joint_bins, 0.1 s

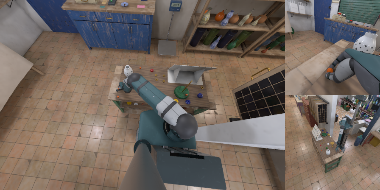R joints -47 90 71 -28 44, 479 494 32, -11 49 -87, 97 23 0, 6, tips 15 31 124, 15 62 125, 7 43 71. Torso joints 866. Base. Head 5 67. Camera -2 179 1014, 40 4 -92, 9 -100 0

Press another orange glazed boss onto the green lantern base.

129 123 136 125 128 0 128 128 128 128 128 128 128 128 128 128 128 128 128 128 128
